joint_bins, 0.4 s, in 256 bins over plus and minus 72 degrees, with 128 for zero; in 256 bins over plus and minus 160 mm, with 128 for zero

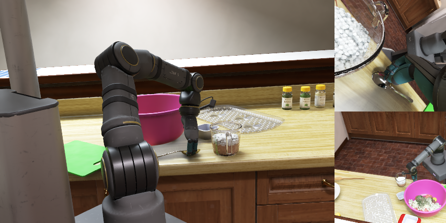R joints -64 38 -54 93 26 84 137, 421 163 19, 15 33 -93, -69 -64 -33, 0, tips 12 34 104, 20 43 104, 5 44 105. Torso joints 523. Camera -325 -519 414, 67 70 -25, 71 -70 -6

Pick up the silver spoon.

128 128 128 128 128 128 128 9 127 118 131 129 134 130 128 134 130 128
